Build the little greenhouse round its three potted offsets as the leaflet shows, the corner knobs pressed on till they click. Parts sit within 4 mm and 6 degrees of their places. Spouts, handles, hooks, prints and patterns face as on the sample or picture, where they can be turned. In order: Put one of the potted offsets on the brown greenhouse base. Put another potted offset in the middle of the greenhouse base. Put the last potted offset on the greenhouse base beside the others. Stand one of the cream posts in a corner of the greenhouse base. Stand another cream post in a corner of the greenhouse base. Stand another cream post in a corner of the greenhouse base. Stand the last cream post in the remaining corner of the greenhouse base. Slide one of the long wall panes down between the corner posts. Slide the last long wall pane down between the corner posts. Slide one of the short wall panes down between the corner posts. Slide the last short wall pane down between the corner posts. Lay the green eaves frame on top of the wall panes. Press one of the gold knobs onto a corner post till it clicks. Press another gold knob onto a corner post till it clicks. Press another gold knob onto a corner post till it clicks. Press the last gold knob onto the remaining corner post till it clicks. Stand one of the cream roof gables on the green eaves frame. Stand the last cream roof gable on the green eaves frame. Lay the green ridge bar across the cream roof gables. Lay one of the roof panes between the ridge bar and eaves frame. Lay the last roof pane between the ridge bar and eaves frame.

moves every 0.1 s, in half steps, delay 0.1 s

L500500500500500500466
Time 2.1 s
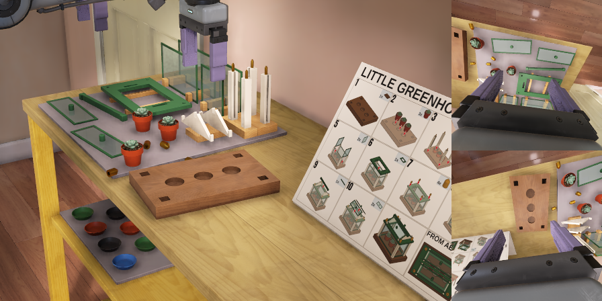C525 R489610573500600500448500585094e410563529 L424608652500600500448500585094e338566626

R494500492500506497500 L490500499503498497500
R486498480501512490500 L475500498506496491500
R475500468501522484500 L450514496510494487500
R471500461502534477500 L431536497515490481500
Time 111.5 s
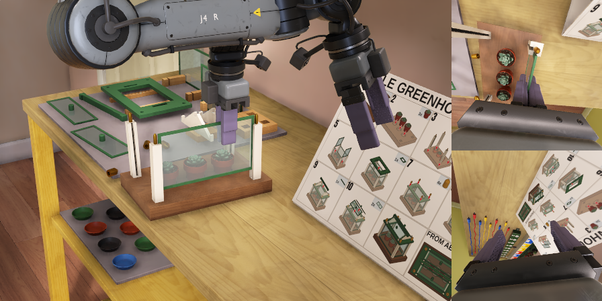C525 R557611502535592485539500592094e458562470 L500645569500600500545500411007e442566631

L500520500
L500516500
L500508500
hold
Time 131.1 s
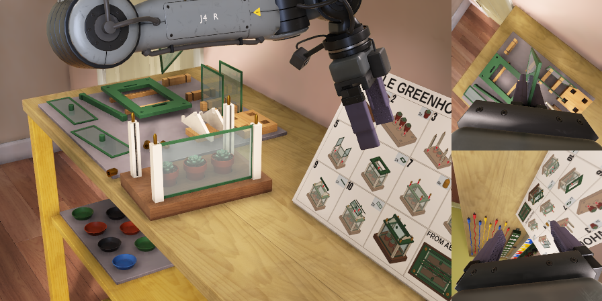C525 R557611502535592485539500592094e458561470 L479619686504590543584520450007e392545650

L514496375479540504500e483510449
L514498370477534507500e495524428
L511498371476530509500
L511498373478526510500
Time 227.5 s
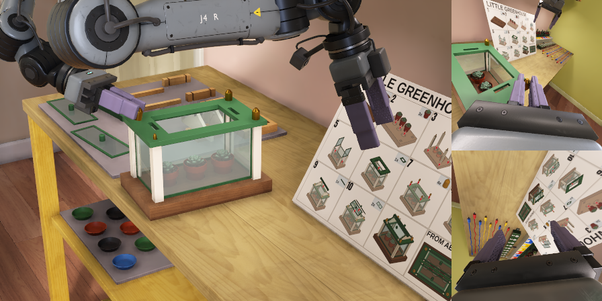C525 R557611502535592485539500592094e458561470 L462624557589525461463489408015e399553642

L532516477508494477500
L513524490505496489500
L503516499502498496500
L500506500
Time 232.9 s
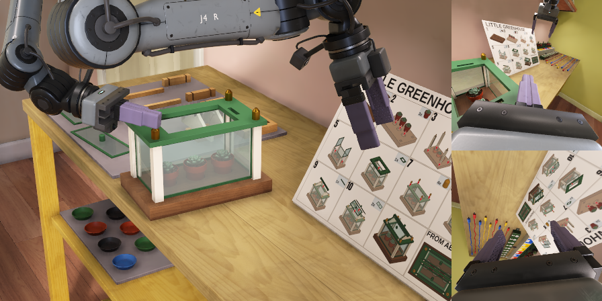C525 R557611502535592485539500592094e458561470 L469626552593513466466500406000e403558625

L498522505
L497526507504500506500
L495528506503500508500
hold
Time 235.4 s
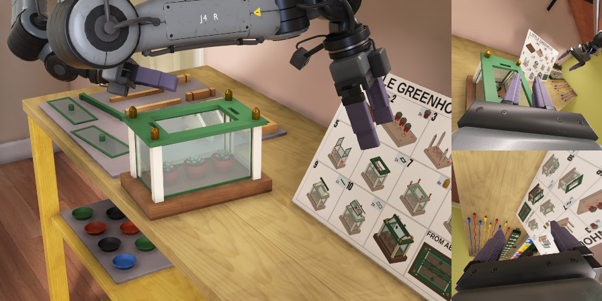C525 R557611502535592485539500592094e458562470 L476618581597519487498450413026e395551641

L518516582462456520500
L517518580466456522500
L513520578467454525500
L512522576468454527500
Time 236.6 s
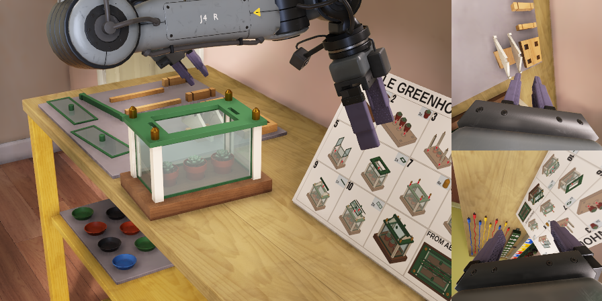C525 R557611502535592485539500592094e458561470 L485633632548582531585448508026e390546645

L509530552473474532500e505516465
L507530547474478530500e507534411
L505532544474478528500e532550385
L506540540473480525500e568558386
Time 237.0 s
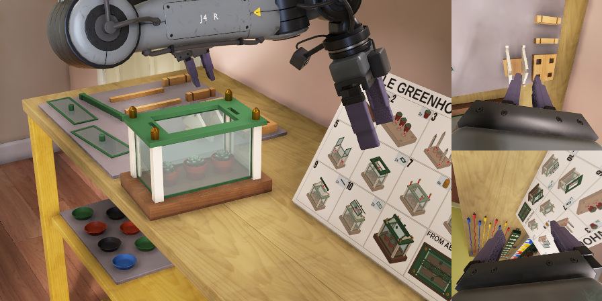C525 R557611502535592485539500592094e458561470 L487640643521596519590473536026e393550638

L512548532474482524500e598556408
L512546512478486519500e586538449
L511538494487492510500e553520484
L504522495496498505500e522508499
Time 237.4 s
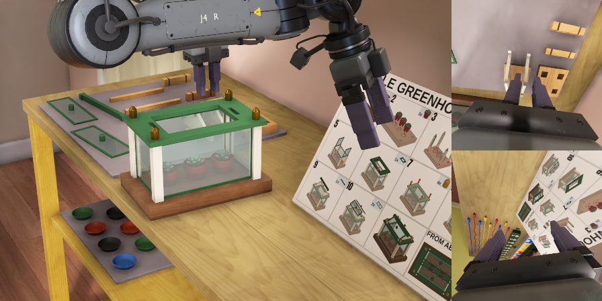C525 R557611502536592485539500592094e458561470 L489649649502600502586497551026e410561618

L501506498499500502500
hold
hold
hold
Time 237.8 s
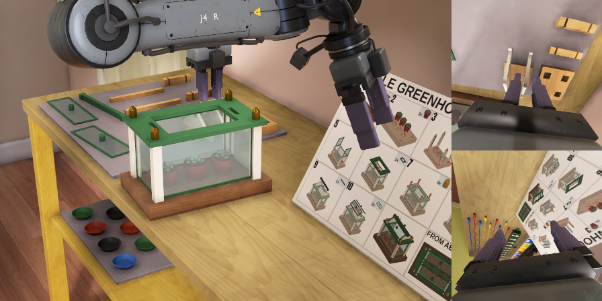C525 R557611502535592485539500592094e458561470 L490652649500600500585500552026e413562618

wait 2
L504514495
L509528489
L511532485
L509530484
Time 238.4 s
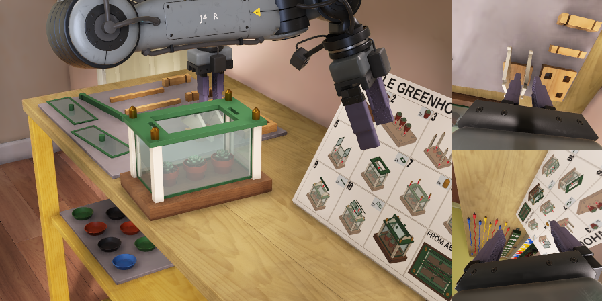C525 R557611502535592485539500592094e458561470 L491655648500600500585500552026e414563620

L508528488
L507522490
L505512494
hold
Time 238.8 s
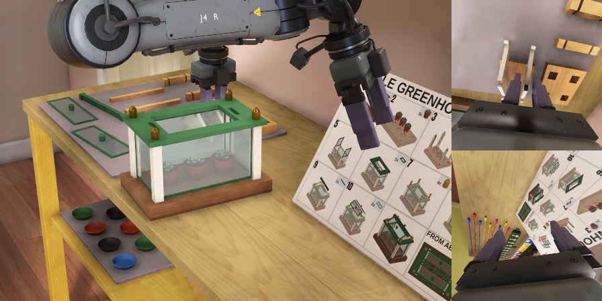C525 R557611502535592485539500592094e458561470 L493661645500600500585500552026e417563622

L500500500
L500500500500500500474
hold
hold
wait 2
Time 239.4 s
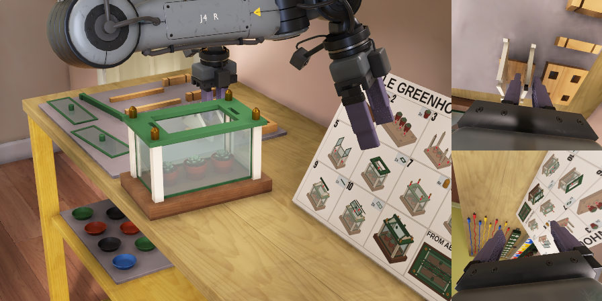C525 R557611502535592485539500592094e458561470 L493662644500600500585500552023e417563622

hold
hold
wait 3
L500482500
L500462500500496500500
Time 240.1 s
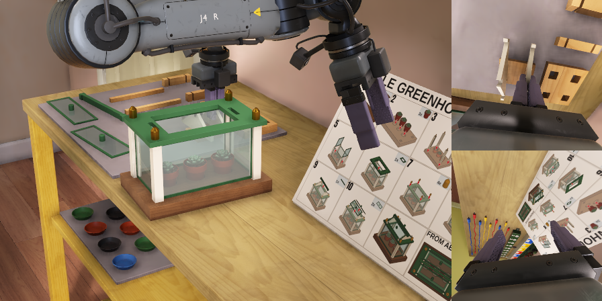C525 R557611502535592485539500592094e458561470 L493662644500600500585500552007e417563622

L499460497502480501500
L497464497504462502500
L496462494504448502500
L495458491504440502500
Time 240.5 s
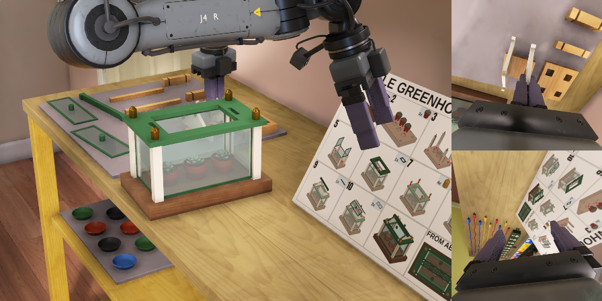C525 R557611502535592485539500592094e458561470 L493654644500600501576499565007e414563618

L495460487504438502500
L494462484503438503500
L492464483503440503500
L493466482503440503500
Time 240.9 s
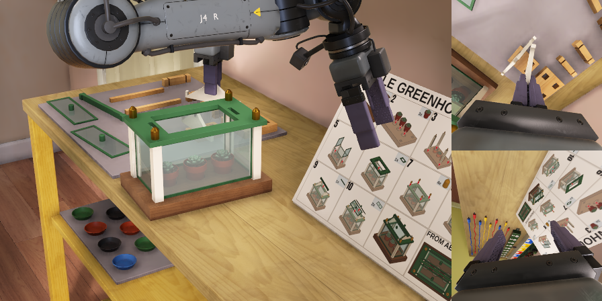C525 R557611502535592485539500592094e458561470 L491645641497600503538498592007e411561613

L493468477503438503500
L492470474503438503500
L490472474501438503500
L491472472501438503500
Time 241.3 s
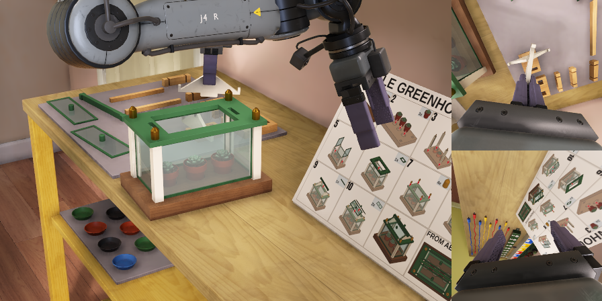C525 R557611502535592485539500592094e458561470 L490637636494600503491497600007e408560615

L491472467501438503500
L491472467499438502500
L492472464500438500500
L492474459500438500500
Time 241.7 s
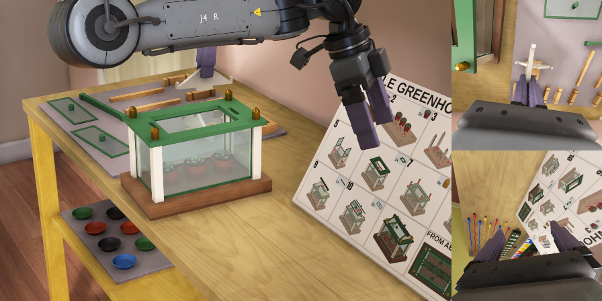C525 R557611502535592485539500592094e458561470 L487631629492600500446496584007e406560618

L493474457500438500500
L494474454499438502500
L496472450500438500500e506500544
L498472445501438498500e511500549
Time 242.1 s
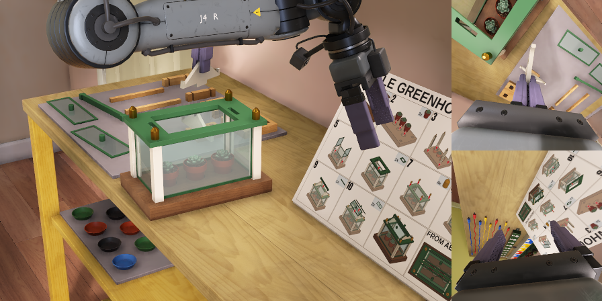C525 R557611502535592485539500592094e458561470 L486625620492600496413495549007e405559625

L500474436501438498500e525502557
L508474429501438498500
L518476420502440496500
L528480418503444497500
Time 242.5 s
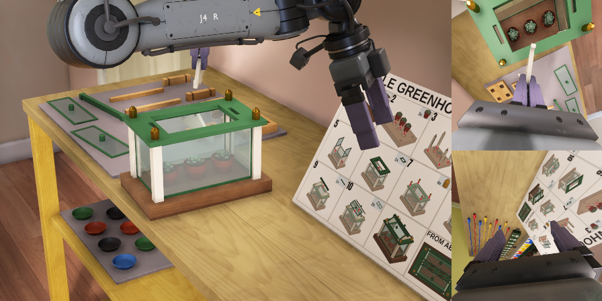C525 R557611502535592485539500592094e458561470 L486619606497600495400497503007e411559639

L541492428505452498500
L557506442504460500500
L560522459503470499500
L554534478503478499500
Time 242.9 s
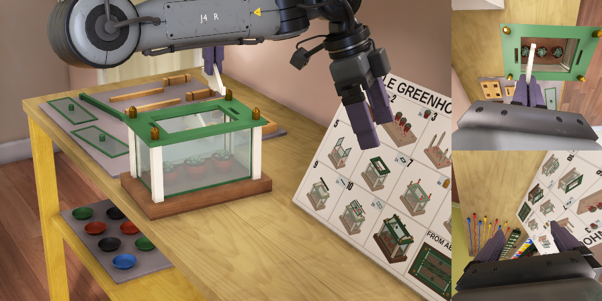C525 R557611502535592485539500592094e458561470 L495617590500600498406499466007e432563644

L536536494503486499500
L516532498503494499500
L504520500
L500506500500500500500
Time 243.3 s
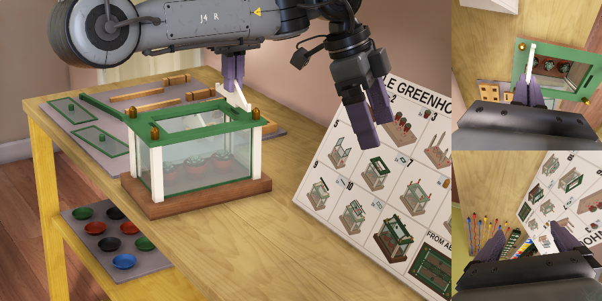C525 R557611502535592485539500592094e458561470 L503625587500600500411500455007e434565632

hold
hold
hold
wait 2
L502502501
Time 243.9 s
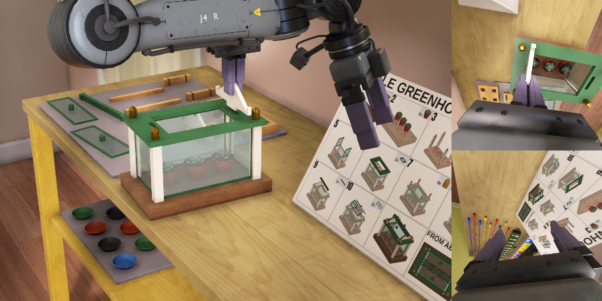C525 R557611502535592485539500592094e458561470 L503626587500600500411500455007e434566631

L503506499
L501510498
L500512500
L499512502
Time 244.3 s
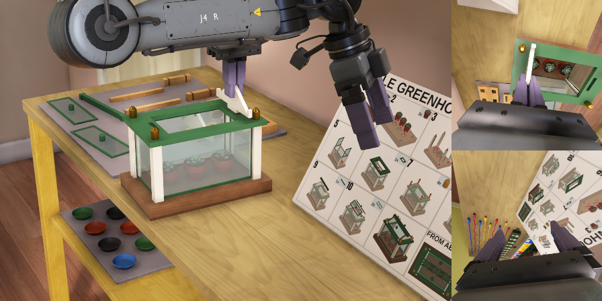C525 R557611502535592485539500592094e458561470 L503627587500600500411500455007e433566629

L500510500
L501510498
hold
L500502500
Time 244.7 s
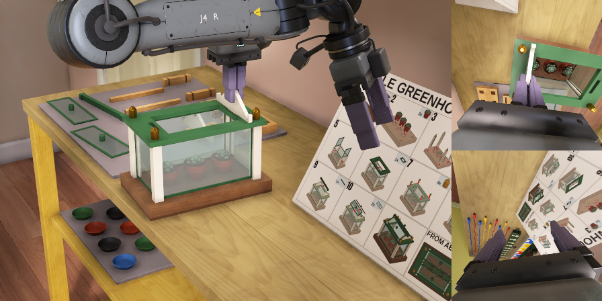C525 R557611502535592485539500592094e458561470 L503629587500600500411500455007e431566626

L500500500
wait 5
L500500500500500500515
hold
hold
hold
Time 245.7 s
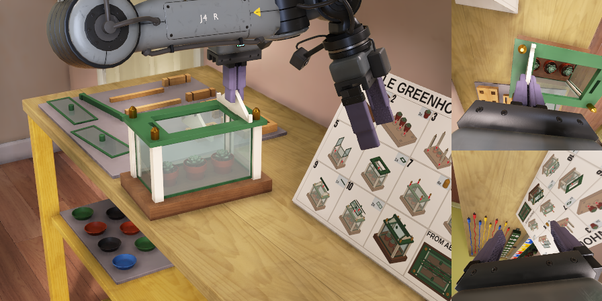C525 R557611502535592485539500592094e458561470 L503629587500600500411500455007e431566626

hold
hold
hold
hold
L500478500
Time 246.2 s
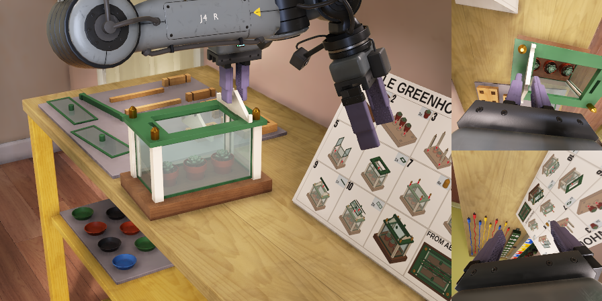C525 R557611502535592485539500592094e458561470 L503629587500600500411500455022e431566626

L500454500500502500500
L499444506503510499500
L491444509504520500504
L478456519506530501500
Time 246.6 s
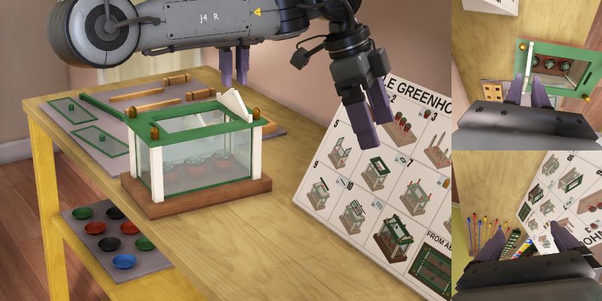C525 R557611502535592485539500592094e458561470 L503620588501600502408501460022e438565637

L468472532506538501500
L462494542508546501500
L461510548509554500500
L465520550508558497500
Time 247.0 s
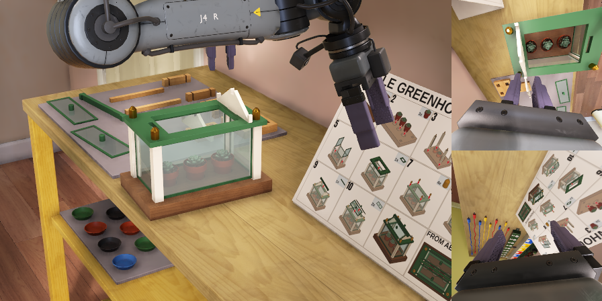C525 R557611502535592485539500592094e458561470 L496615596502600507400503491026e439560652

L470524548507560494500
L474524543504560495500
L478524539504560495500
L482524536504562495500
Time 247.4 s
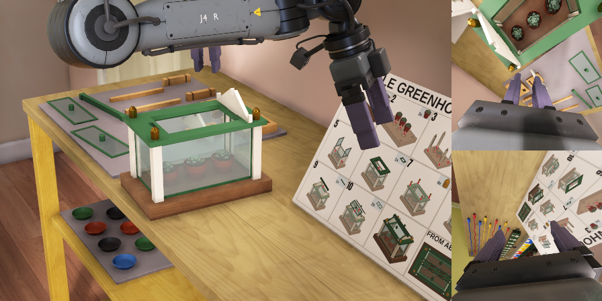C525 R557611502535592485539500592094e458561470 L489620606509599509407505537026e423556656

L486526537502562496500
L486526537501560498500
L484526537503560499500
L487524538501562498500
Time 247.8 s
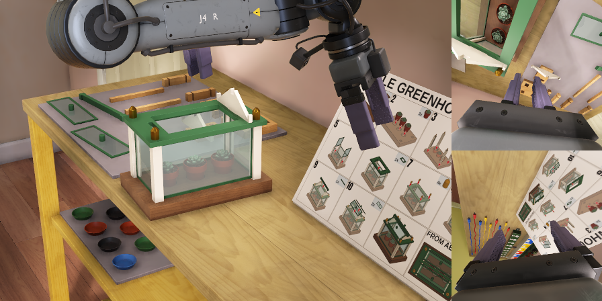C525 R557611502535592485539500592094e458561470 L486626614514599504435506575026e396552637

L486524537500562500500e467484413
L483524532500560500500e491496441
L489524534502560501500e508506458
L488524532501562503500e520514474
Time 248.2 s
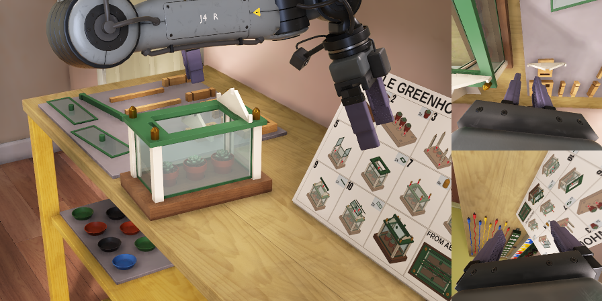C525 R557611502535592485539500592094e458561470 L483631622515599498476506597026e388549619

L490524533500562504500e528518497
L488524536502560505500e529520518
L491524535504560506500e526518536
L493526536506560505500e525514553
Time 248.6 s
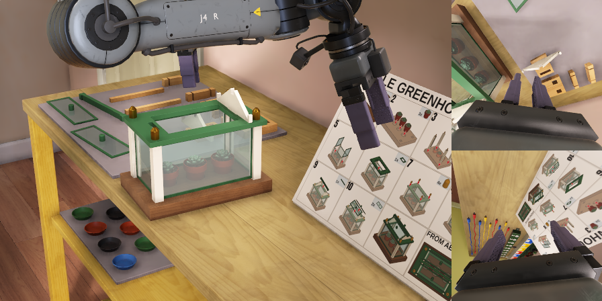C525 R557611502535592485539500592094e458561470 L480637630510599493523504597026e393553618

L494528539506560505500e523510565
L494530539506560505500e523504576
L498532539506560505500
L500534535507554503500
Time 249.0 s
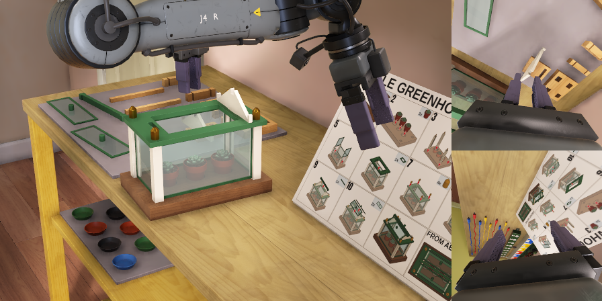C525 R557611502535592485539500592094e458561470 L479643638503600496565502576026e398555632

L503534528507546503500
L503532512505530502500
L504528500502516501500
L502516495
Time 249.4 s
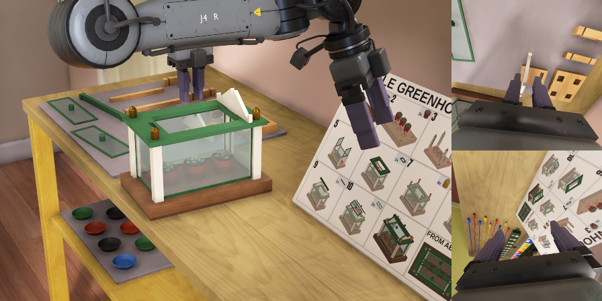C525 R557611502535592485539500592094e458561470 L479651643500600500585500553026e404554647

hold
L502500501501500498500
hold
hold
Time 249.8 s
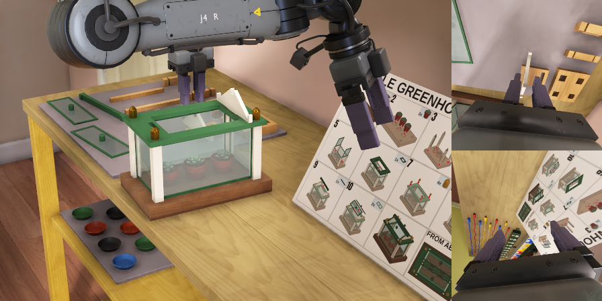C525 R557611502535592485539500592094e458561470 L480652643500600500586500552026e405554648

hold
hold
L503512493
L508526486
L510532483
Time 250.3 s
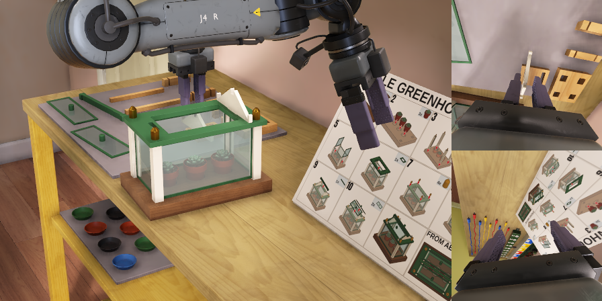C525 R557611502535592485539500592094e458561470 L480654642500600500585500552026e405554648

L509530484
L508528486
L508524488
L503512493
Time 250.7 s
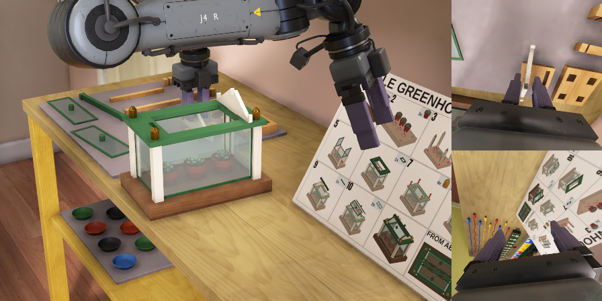C525 R557611502535592485539500592094e458561470 L482661638500600500585500552026e409556648

hold
L499500502
L499500502500500500474
hold
hold
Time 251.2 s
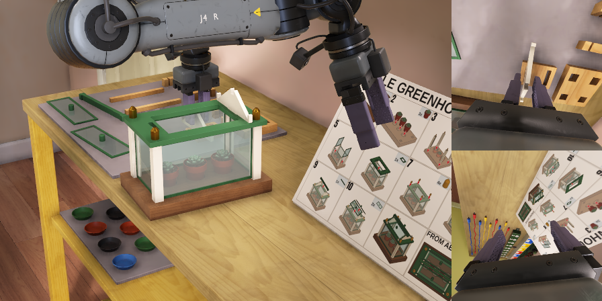C525 R557611502535592485539500592094e458561470 L483662638500600500585500552026e411556648

hold
hold
hold
hold
hold
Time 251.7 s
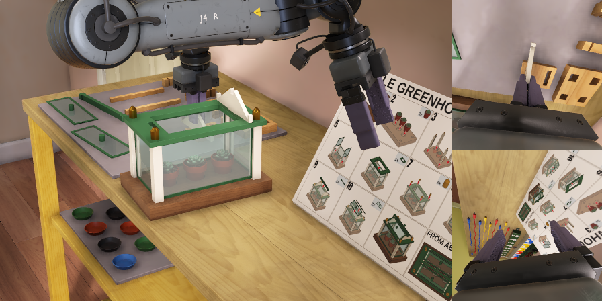C525 R557611502535592485539500592094e458561470 L483662638500600500585500552008e410556648

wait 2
L500482500
L500460500502498501500
L498442499510494498500
L495430498517488492500
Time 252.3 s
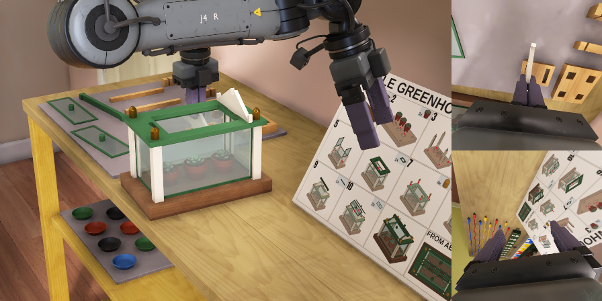C525 R557611502535592485539500592094e458561470 L482657638500600500585500552007e408555648

L485414485519484491500
L476404470521486492500
L470408449517490492500
L467416433509496495500
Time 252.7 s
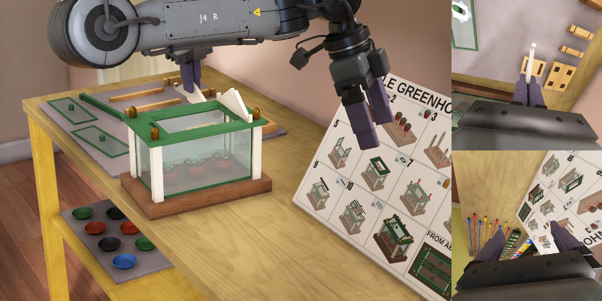C525 R557611502535592485539500592094e458561470 L480639634506599515579486560007e400547656

L464430418500504500500
L465444406494510504500
L469458394489512506500
L474470387486514507500
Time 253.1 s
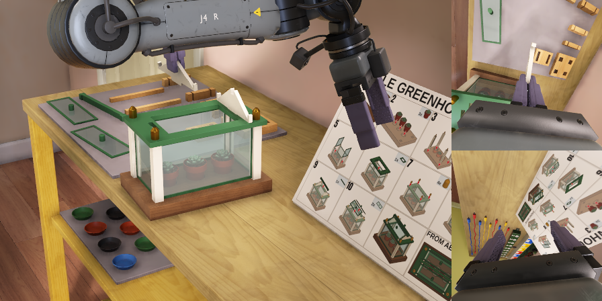C525 R557611502535592485539500592094e458561470 L472622617507598517580484558007e410542671

L478482383486514507500
L482490384486514507500
L486500384489512506500
L487510387490510507500
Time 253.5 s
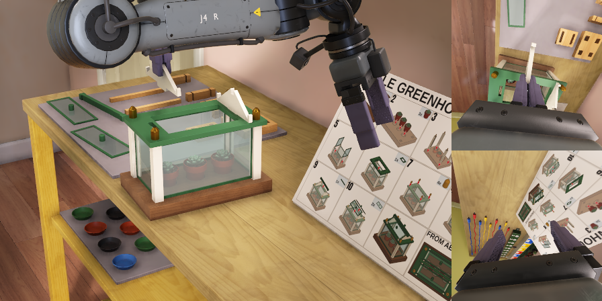C525 R557611502535592485539500592094e458561470 L467618592503600506586494550007e416550663

L494518405492508503500
L496524426495504502500
L499528458497502501500
L500526480497502501500
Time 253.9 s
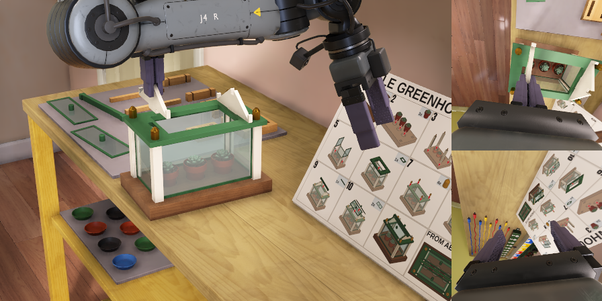C525 R557611502535592485539500592094e458561470 L465621570501600501589499546007e424559650

L498516495
L500506500
hold
hold
